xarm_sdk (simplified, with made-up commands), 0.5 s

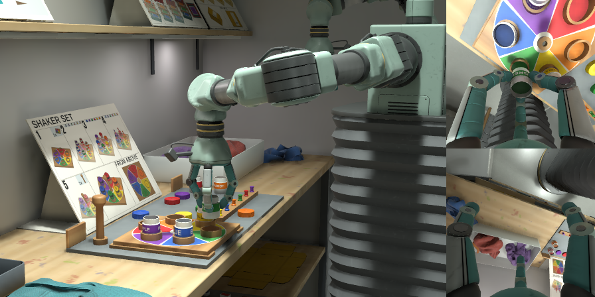R 408 -324 306, 0 0 -100, 0 100 0, 142, tips 0 -82 147, 71 41 147, -71 41 147. L 345 448 94, 0 0 -100, 99 -13 0, 32, tips 0 24 146, 20 -12 146, -21 -12 146. Base. Camera -368 1642 447, 49 -86 -16, -87 -50 0
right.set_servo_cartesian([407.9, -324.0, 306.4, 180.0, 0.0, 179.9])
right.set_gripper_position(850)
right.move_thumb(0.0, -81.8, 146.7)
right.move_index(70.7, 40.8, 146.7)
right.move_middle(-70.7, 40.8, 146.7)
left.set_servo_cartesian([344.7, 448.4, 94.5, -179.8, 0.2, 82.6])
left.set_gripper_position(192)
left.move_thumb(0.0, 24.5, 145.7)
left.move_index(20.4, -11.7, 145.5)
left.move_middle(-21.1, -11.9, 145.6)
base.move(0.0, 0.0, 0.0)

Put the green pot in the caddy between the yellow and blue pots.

right.set_servo_cartesian([408.3, -324.2, 306.2, 179.9, -0.1, 179.9])
left.set_servo_cartesian([343.5, 452.3, 78.7, -179.7, 0.0, 82.7])
left.set_gripper_position(106)
left.move_thumb(0.0, 11.5, 139.7)
left.move_index(5.4, -1.7, 137.5)
left.move_middle(-5.1, -0.9, 137.6)
